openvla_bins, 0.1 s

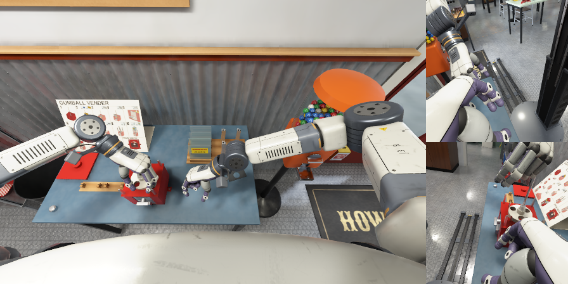R -63 189 603, -14 86 49, -96 -24 14, 28, tips 15 17 125, 15 76 126, 7 43 74, -10 40 66, -21 39 60. L -229 144 544, 1 88 48, -100 -1 5, 35, tips 15 -22 124, 24 -72 126, 7 -72 125, -10 -40 66, -22 -39 59. Base. Head 0 56. Camera 865, 0 -56 -83

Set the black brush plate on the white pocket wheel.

128 128 128 128 128 128 74 128 128 128 128 128 128 128 128 128 128 128 128 128 128 128 128 128 128 128 128 128 93 128 128 128 128 128 128 128 128 128 128 128 128 128 128 128 128 104 128 128 128
